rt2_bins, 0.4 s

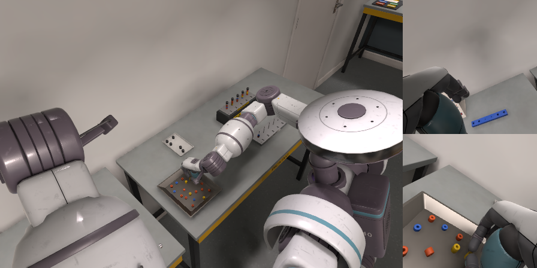R 630 -44 13, 9 -2 -100, 97 -23 9, 0, tips 24 45 134, 27 71 136, 9 54 93. L 502 515 675, 0 0 -100, -100 0 0, 119, tips 21 14 152, 30 -130 154, 6 -130 154. Base. Camera 100 610 1130, 41 -59 -70, -83 -56 -2

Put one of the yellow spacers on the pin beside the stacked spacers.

0 127 125 140 128 128 128 255 128 128 128 128 127 128 128 127 123 128 128 128 128 128 128 0 128 128 128 128 128 128 128 128 128 128 128 128
